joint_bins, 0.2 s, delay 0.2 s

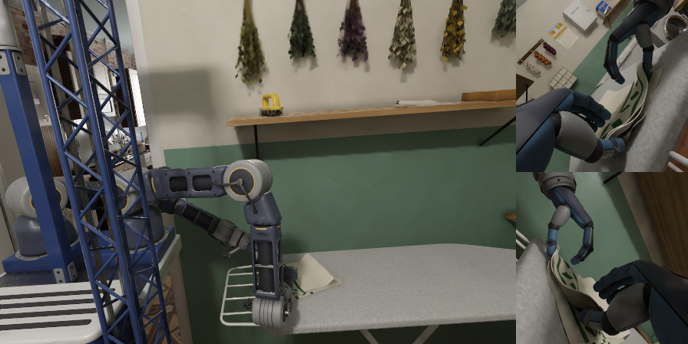R joints 107 78 -10 99 -89 -89 3, 212 -568 912, 63 -24 -74, 69 -26 67, 28, tips 13 19 104, 18 60 105, 3 60 105, -10 59 102. L joints -32 105 70 75 20 2 -122, 311 -528 910, -21 -47 -86, 35 78 -51, 28, tips 12 -19 105, 18 -59 105, 3 -59 105, -11 -59 102. Torso joints 715. Camera -562 -507 1470, 97 1 -24, -1 -100 -7

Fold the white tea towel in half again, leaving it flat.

128 128 128 127 128 128 129 92 128 128 128 128 128 128 128 128 128 128 128 128 127 128 128 127 128 128 128 88 128 128 128 128 128 128 128 128 128 128 128 128 128
